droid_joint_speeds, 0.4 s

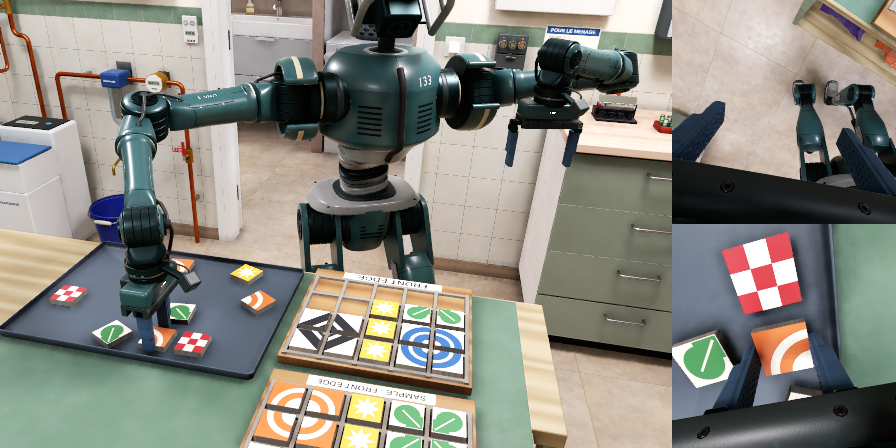R joints 96 76 -114 80 -86 72 -61, 428 -535 21, 0 -1 -100, 90 -44 1, 47. L joints 117 65 -90 128 -66 102 -126, 320 241 244, 0 1 -100, -22 -98 0, 110. Torso joints 403. Base. Camera 1247 -456 640, -85 25 -46, 26 96 3

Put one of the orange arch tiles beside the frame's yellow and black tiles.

[0.06, 0.03, 0.04, 0.03, -0.02, 0.10, 0.02, 0.65, 0.00, 0.00, 0.00, 0.00, 0.00, 0.00, 0.00, 0.00, 0.000, 0.000, 0.000, 0.000]
